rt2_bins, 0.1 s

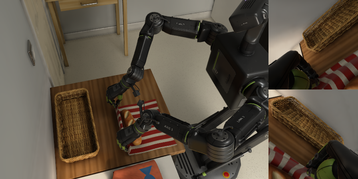R 605 -97 80, 5 0 -100, 100 0 5, 0, tips 14 37 125, 23 46 124, 5 48 125, -13 47 122, -28 49 110. L 601 135 85, 3 0 -100, -100 1 -3, 0, tips 14 -38 125, 18 -50 125, 5 -48 125, -12 -47 122, -27 -49 110. Base. Camera 706 713 1156, -16 -63 -76, -97 24 0

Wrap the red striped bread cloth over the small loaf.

0 116 128 126 128 121 128 255 128 128 128 128 128 128 128 128 128 128 128 128 128 128 128 113 128 127 128 124 128 255 128 128 128 128 128 128 128 128 128 128 128 128 128 128 128 128 128 128
